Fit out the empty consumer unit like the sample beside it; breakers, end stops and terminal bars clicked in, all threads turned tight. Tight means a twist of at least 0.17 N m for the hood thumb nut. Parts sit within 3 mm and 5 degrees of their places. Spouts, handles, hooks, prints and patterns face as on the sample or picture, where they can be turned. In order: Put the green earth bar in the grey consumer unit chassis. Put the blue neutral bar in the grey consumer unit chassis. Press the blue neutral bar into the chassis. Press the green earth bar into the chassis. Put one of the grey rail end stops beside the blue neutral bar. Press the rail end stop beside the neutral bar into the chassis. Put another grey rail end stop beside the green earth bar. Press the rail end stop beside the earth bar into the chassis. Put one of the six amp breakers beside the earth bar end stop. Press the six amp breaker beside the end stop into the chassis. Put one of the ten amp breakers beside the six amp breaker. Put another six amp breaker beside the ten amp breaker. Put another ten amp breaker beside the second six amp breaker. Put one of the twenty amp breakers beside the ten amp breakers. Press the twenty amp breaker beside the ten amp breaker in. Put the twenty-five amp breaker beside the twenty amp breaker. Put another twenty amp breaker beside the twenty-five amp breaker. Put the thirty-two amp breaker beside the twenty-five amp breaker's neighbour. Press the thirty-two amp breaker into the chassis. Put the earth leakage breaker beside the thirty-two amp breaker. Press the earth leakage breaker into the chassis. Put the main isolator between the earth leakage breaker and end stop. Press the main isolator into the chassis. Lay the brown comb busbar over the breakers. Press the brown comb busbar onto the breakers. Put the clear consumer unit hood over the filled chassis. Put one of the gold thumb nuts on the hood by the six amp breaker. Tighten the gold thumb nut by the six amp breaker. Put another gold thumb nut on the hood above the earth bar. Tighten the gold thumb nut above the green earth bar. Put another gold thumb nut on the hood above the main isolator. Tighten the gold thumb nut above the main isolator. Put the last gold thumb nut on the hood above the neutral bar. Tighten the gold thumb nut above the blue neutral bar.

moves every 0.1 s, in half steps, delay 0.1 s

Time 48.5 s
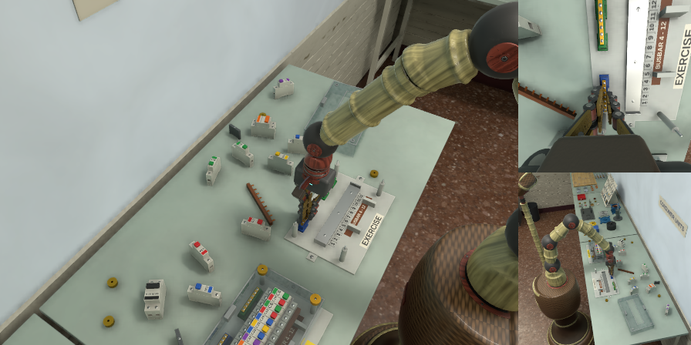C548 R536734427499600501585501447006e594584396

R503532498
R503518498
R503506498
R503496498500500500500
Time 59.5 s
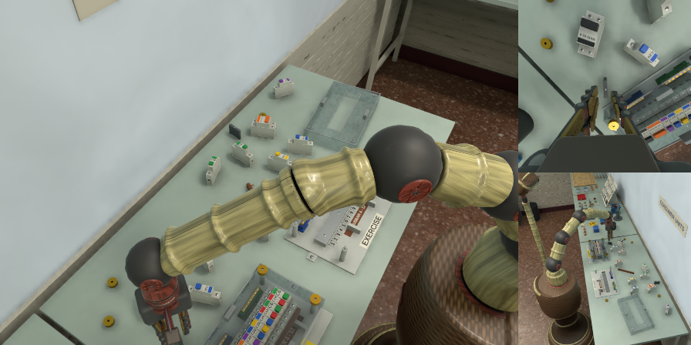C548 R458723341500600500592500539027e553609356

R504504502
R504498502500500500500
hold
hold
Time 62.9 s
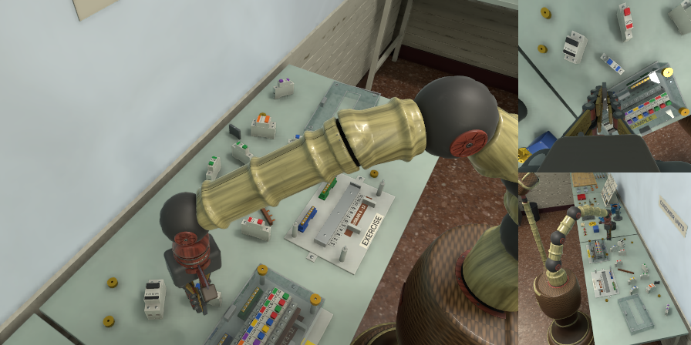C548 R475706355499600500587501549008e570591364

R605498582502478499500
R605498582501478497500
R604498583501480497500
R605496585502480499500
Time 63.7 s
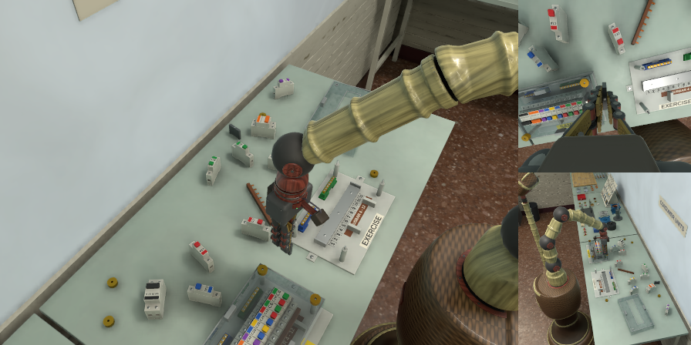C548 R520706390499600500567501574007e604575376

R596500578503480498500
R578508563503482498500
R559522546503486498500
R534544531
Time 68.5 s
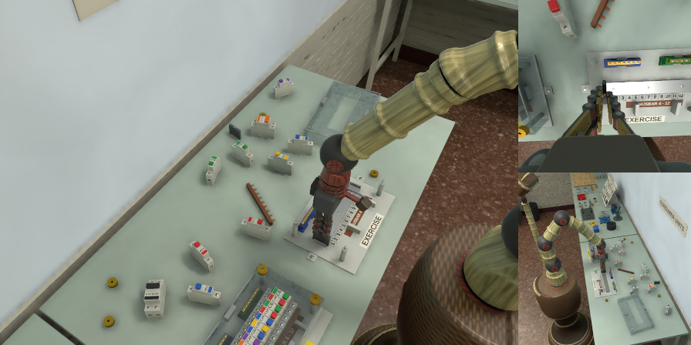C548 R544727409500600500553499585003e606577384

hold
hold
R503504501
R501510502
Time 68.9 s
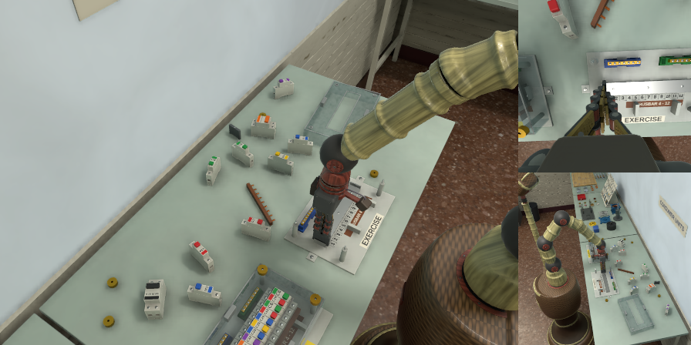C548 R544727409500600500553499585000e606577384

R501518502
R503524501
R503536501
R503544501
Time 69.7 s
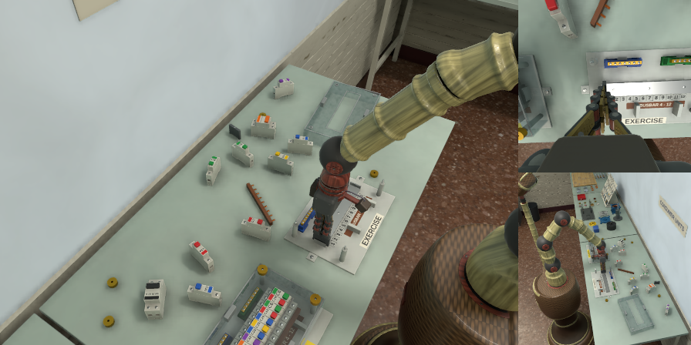C548 R544728409501600500553499585000e604579385

R503484501
Re499486503
hold
hold
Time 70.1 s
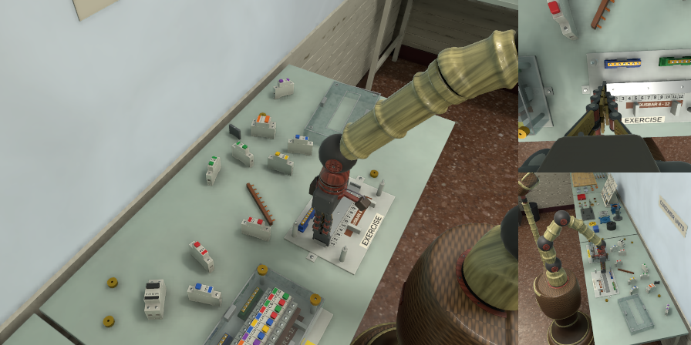C548 R544727409500600500553499585000e606577384

R503478501
R502456503
R496432514
R485424530500500500527
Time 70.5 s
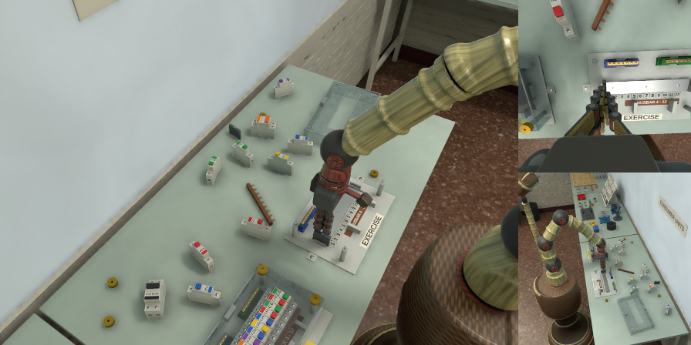C548 R544722409500600500553499585000e609575383

R465442564500504500500
R447472596500506500500
R434492617499506498500
R431498621500506500500
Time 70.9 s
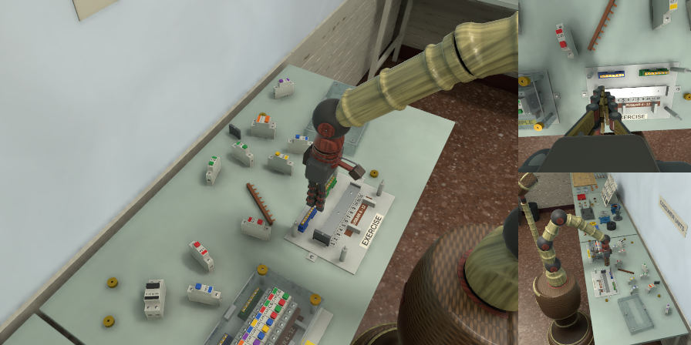C548 R537711421500600500555500583000e608574386

R435498619501508502500
R438496617503508501500
R437496618503506501500
R433498620503506501500
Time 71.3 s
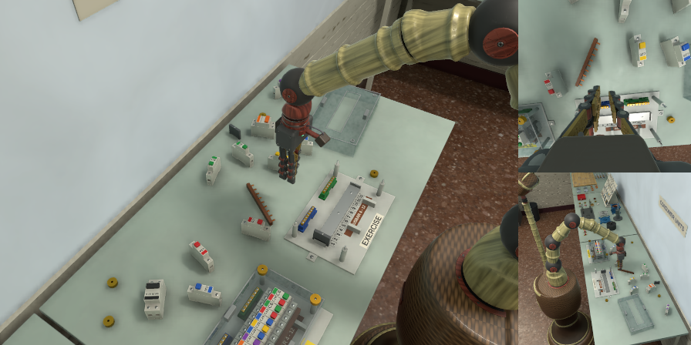C548 R522711447501600499559500580022e594582400

R431500621501506502500
R430500619501506502500
R432498618504508502500
R436498616504508502500
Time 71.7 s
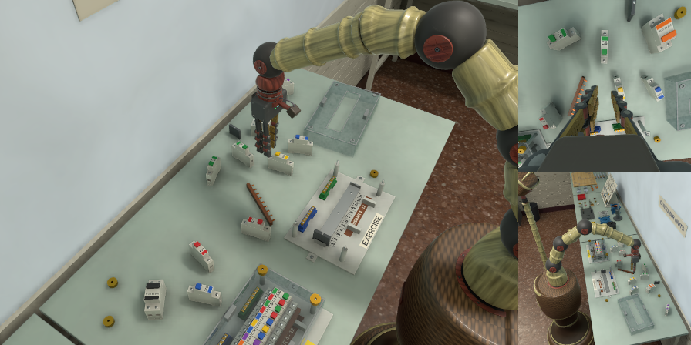C548 R507711473501600498563501578027e581595416

R439496610504506502500
R440498604503506501500
R446500589
R454502575504504502500
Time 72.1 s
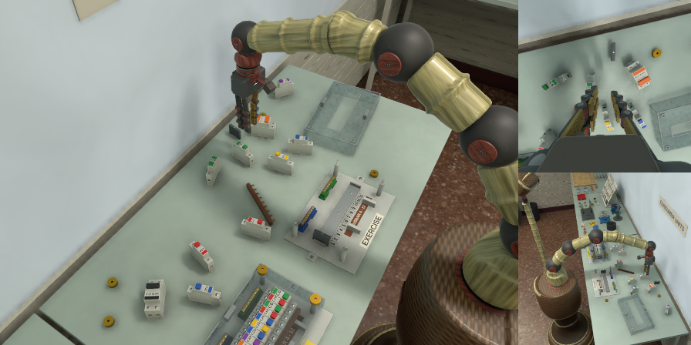C548 R493710497501600499567500575027e570614431

R461504564504506502500
R471520549
R479542535
R488554519501500502500
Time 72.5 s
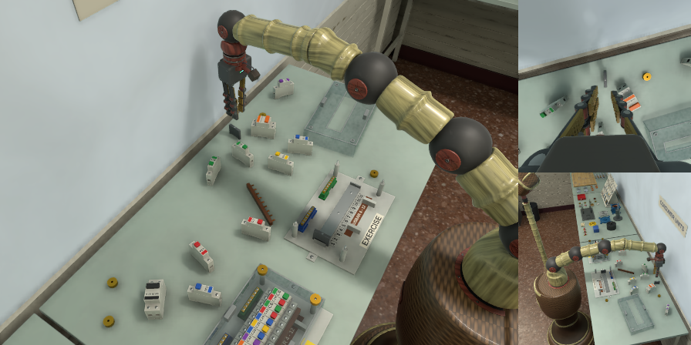C548 R485713513501600500569500572027e562636441

R498558504
R504542495
R505522493
R504506495
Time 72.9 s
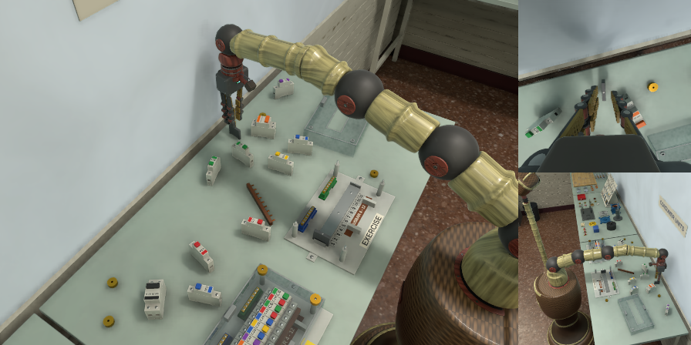C548 R483725516500600499569500572027e560647444

hold
hold
hold
hold
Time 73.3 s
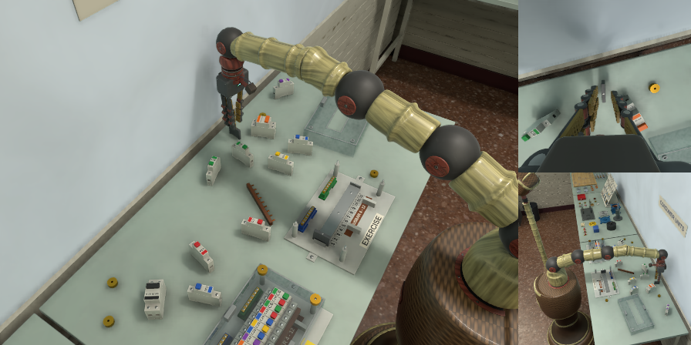C548 R483726516500600500569500572027e560647444

hold
R505496493
R506496490
R506494487
hold
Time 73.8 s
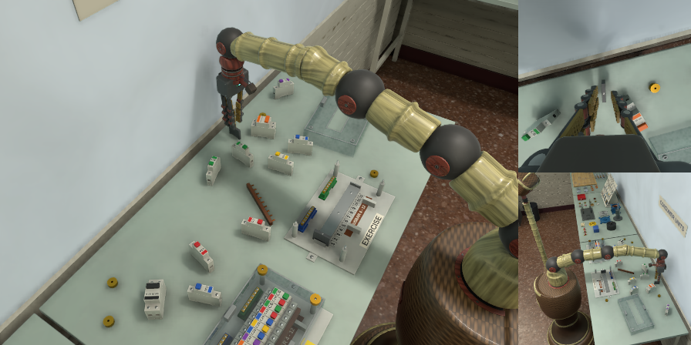C548 R483726515500600500569500572027e560646444

hold
hold
hold
R502508496
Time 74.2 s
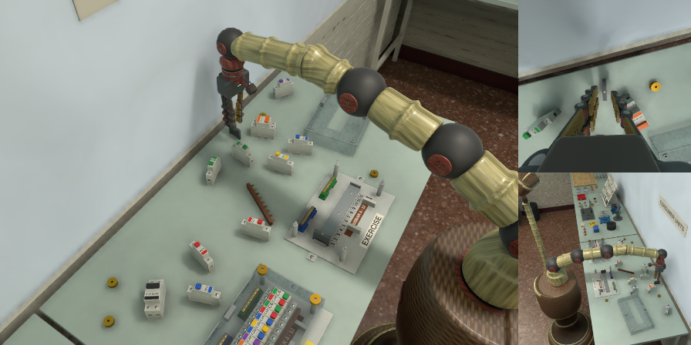C548 R483726515500600500569500572027e560645443

R502518496500498500500
R502528496
R502528496500498500473
R504524495
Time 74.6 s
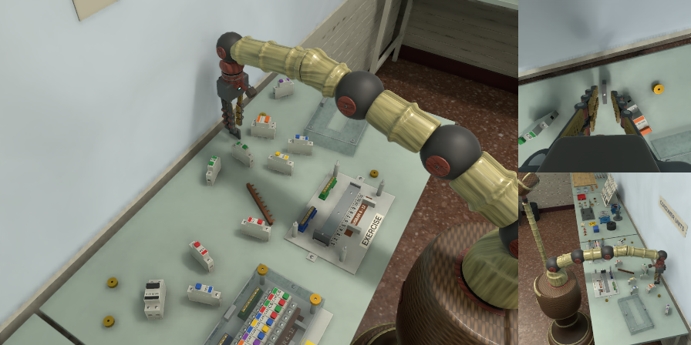C548 R483730515500600500568500573027e560647444

R504516495
R504506495
hold
hold
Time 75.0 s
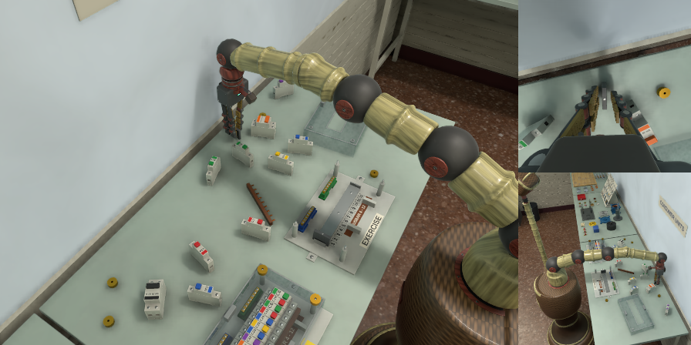C548 R483735515500600499568500573023e560650444

hold
hold
hold
R504478495
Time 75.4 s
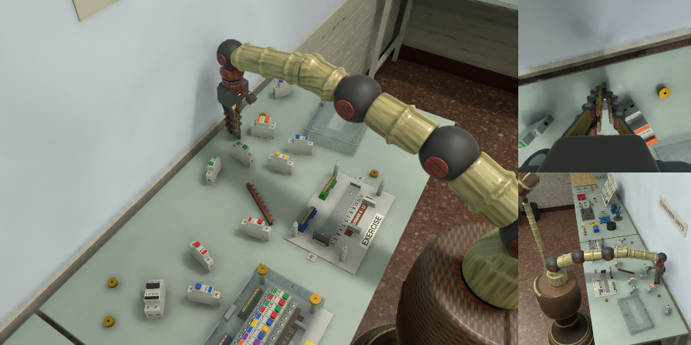C548 R483735515500600499568500573008e560650444

R504456495
R504422495
R508402493
R516392488
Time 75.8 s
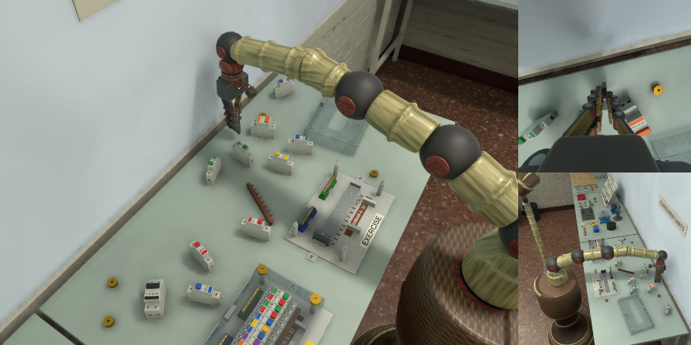C548 R483727515500600500568500573008e560646444

R527400479
R542432469
R554470462500498500500
R560490460500496500500
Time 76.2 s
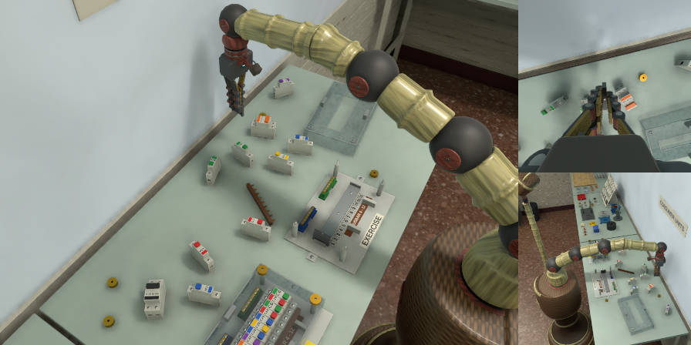C548 R487707512500600500568500573007e565629440

R566492455500494500500
R581494444499494498500
R596494435499494498500
R607492429499494498500
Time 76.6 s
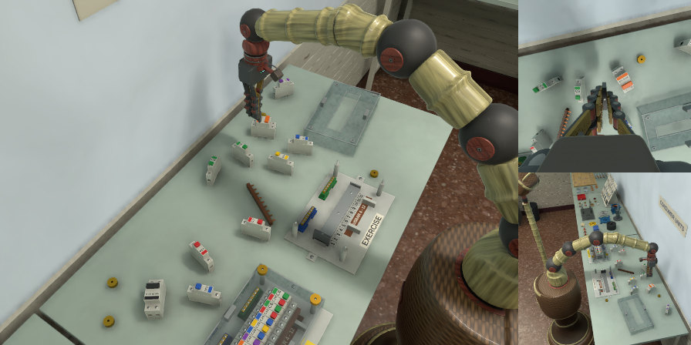C548 R502707502499600500565500576007e576608432

R610494427499494498500
R610496427499494498500
R610496427499494498500
R610496427499494498500
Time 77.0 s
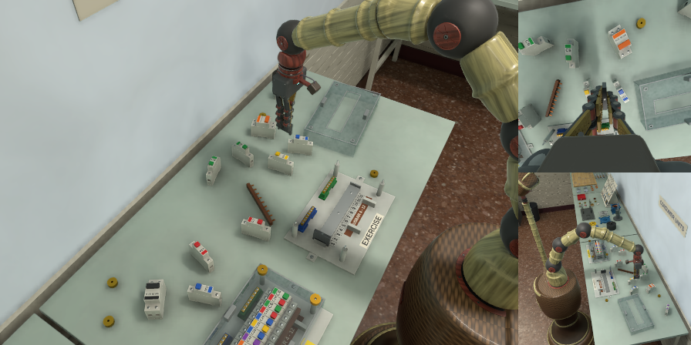C548 R525706487499600501562500579007e592590419

R610496427499492498500
R612496426498492497500
R610496427498494497500
R607496429499494498500
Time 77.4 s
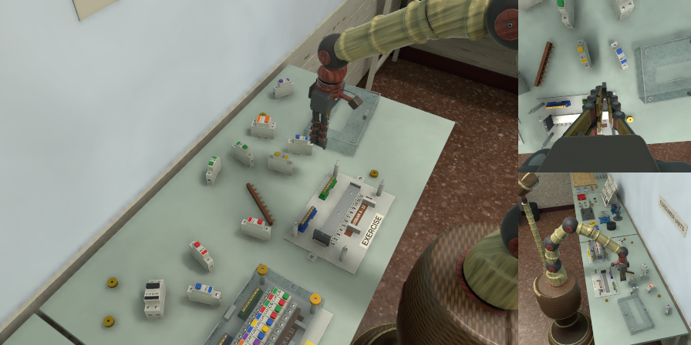C548 R549706472499600501557500582007e608579406

R598500434499494498500
R580512447
R557528462498496497500
R532546479
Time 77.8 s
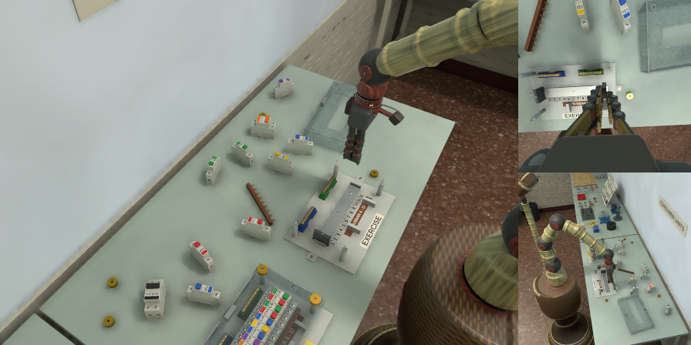C548 R569708458499600501554500584007e621573394

R516558491
R508562498
R504552500
R502532499
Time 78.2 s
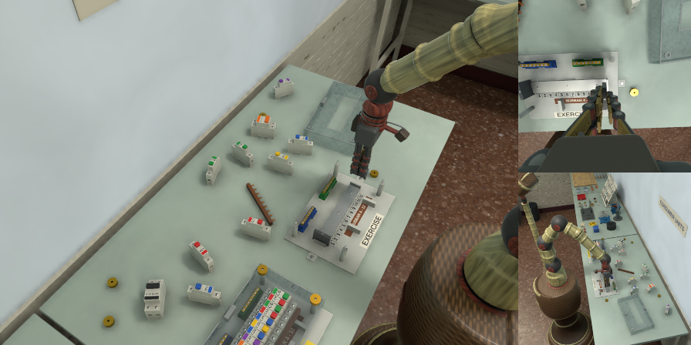C548 R574720455501600499553500585007e619576398

R502516496
hold
hold
hold
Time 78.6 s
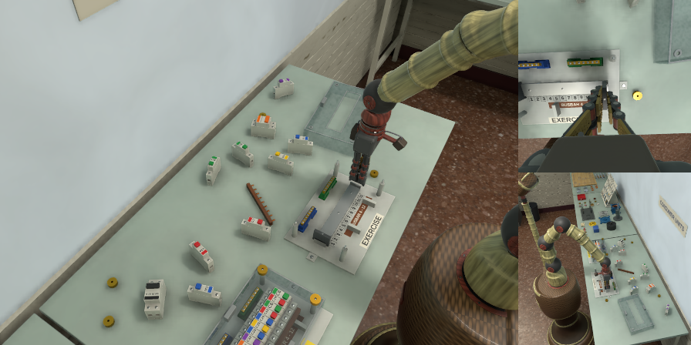C548 R574726455500600500553500585007e617578400

R500496500
hold
hold
R500498500
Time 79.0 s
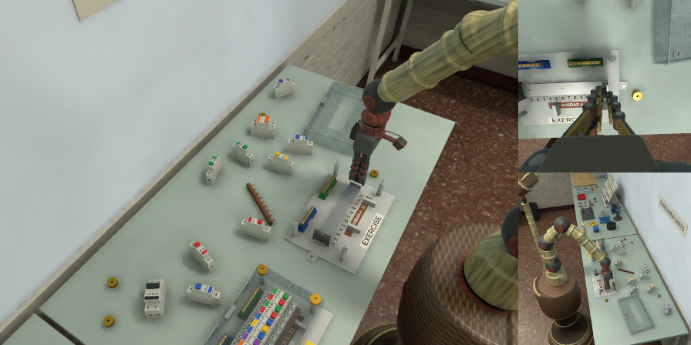C548 R574725455500600500553500585007e617578401

R499498503
hold
R500498500
Re486484515
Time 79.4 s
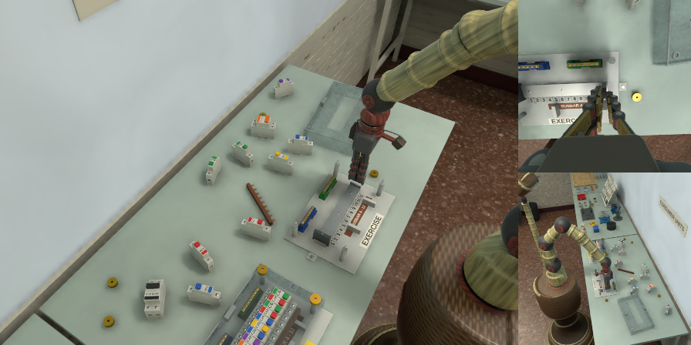C548 R573725456500600500553500585007e616578401

R501496497
R501500497
R500510496
R499522494
